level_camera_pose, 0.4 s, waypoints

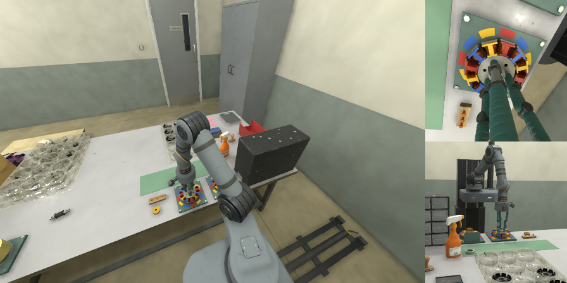R -140 769 463, 0 100 0, 99 0 -15, 31. Base. Camera 821, 0 64 77, 100 0 0
R465692366500600500599500485031 B500500500

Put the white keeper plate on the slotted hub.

R465692366500600500599500485046
